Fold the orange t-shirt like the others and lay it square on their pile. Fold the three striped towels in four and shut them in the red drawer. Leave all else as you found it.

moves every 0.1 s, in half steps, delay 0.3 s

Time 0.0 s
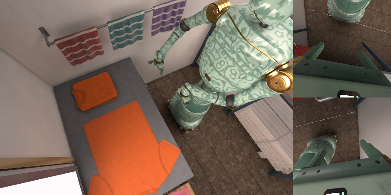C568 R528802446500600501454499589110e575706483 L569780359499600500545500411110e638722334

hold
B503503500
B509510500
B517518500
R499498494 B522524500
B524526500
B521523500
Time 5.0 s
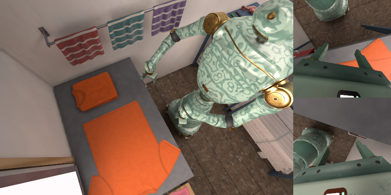C568 R505778403499600501413499549080e552706456 L559764313499600500489500401080e629723298

R466452453500468500495 L490470445500532500495
R465452450500468500500 L492470446500532500500
R465454450500468500495 L492470446500530500495
R467454451500468500500 L489470447500532500500
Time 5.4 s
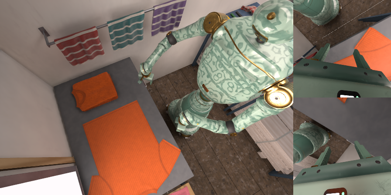C568 R497768393500600500404500527070e544704447 L557757301500600500465500406070e627720290

R467452451500470500495 L489470447500532500495
R466452453500470500500 L492468446500532500500e491470452
R466454453500468500495 L492468446500532500495e490466450
R467454451499468502500 L492470446500530500500
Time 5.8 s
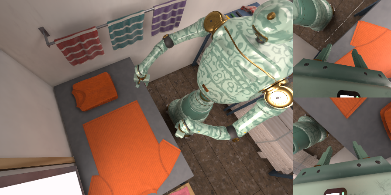C568 R490758382500600500400500503060e537700437 L555751290500600500444500417060e624715281

R467452451499468502495 L491470448500530500495e490470463
R466452453500468500500 L490468445500532500500e491470466
R467452451500468500495 L490468445500532500495e491472470
R467452451500468500500 L492470446500532500500e492466467
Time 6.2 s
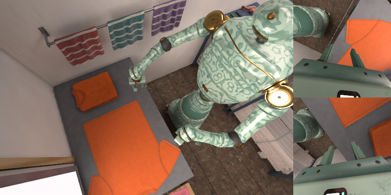C568 R482748372500600500402500479050e531695425 L553744278500600500426500433050e623708272

R469456455499470502500 L492472451500530500500e492466467
R481472472499482502500 L495480470500518500500
L498492490
hold
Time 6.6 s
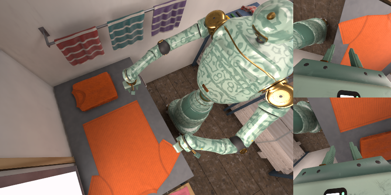C568 R475738362500600500410500457045e527686412 L550738266500600500412500452045e621701265

hold
L502500501
hold
hold
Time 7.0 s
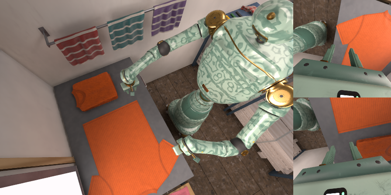C568 R474737361500600500411500454045e527685410 L550737265500600500411500455045e620700264

L502500501
hold
hold
hold
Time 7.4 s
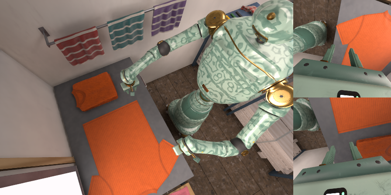C568 R474737361500600500411500455045e527685410 L550737265500600500411500454045e620701264

R500500500 L502502501
R500508500e502512496 L502508501e504496484
R500520500e501526498 L502520501e505496473
R502534501e500538500 L501530498e504508471
R500540500e497544501 L500540500e503518477
R500548500e498548499 L499548502e504524479
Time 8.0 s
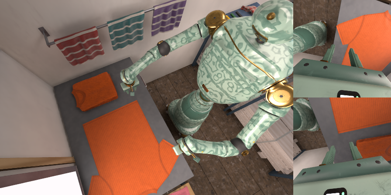C568 R474738361500600500411500455045e527688410 L550738265500600500411500454045e621700262

R500550500e497548501 L500550500e502528483
R502546501e496546503 L502544501e501530485
R502540501e496544503 L502540501e500530487
R500536500e495542502 L500536500e499528488
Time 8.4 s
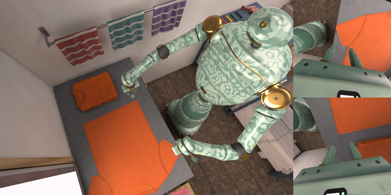C568 R474748361500600500411500455045e526698410 L550748265500600500411500454045e621705257

R500536500e495542502 L500536500e499530488
R502538501e495544502 L500538500e499530488
R502540501e494544503 L502538501e499530488
R501538503e494542503 L502536501e499530488
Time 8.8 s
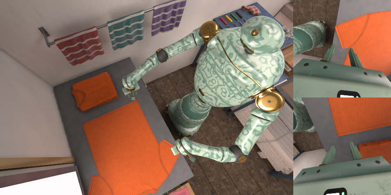C568 R474757361500600500411500455045e526707411 L550757265500600500411500454045e621712255

R500536500e494542503 L502536501e499530488
R500534500e492542503 L500534500e497530487
R502538501501500498500e492544503 L500540500e497532487
R502540501e491546504 L500540500e497534487
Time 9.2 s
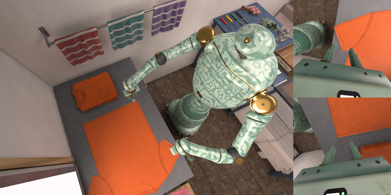C568 R474766361500600500411500455045e525717412 L550765265500600500411500454045e621718252

R500544500e492548507 L500542500e497536487
R500540500e491548509 L502540501e497534487
R500540500e491546509 L502542501e497534487
R500542500e491546509 L500542500e497532487
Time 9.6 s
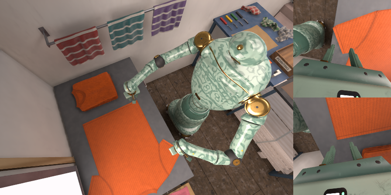C568 R474775361501600500411501455045e523727413 L550774265500600500411500454045e621726250

R502542501e490546511 L500540500e496532487
R502536501e487542511 L500536500e497530485
R500528500e485538512 L502530501e496526482
R500518500499500502500e486528511 L502520501e495516484
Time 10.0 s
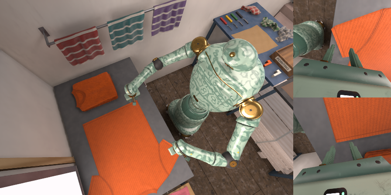C568 R474784361501600500411501455045e521737415 L550784265500600500411500454045e620733247

R502508501e491512509 Le498502490
R502500501e495498504
hold
hold
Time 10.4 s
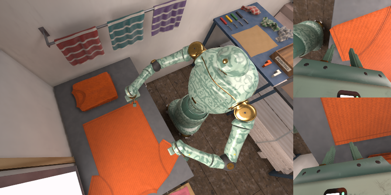C568 R474789360500600500411500455045e518742417 L550789265500600500411500454045e619736243

hold
R502504501 L500504500
R502516501 L502516501
R502532501 L502532501
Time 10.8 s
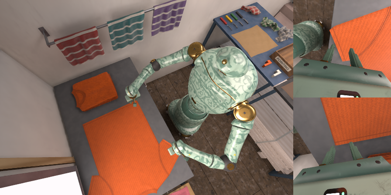C568 R474789361500600500411500455045e518742417 L550789265500600500411500454045e619736243

R503540499 L502540501
R502540501 L502540501499500502500
R502538501 L503538499
R503536499 L502536501
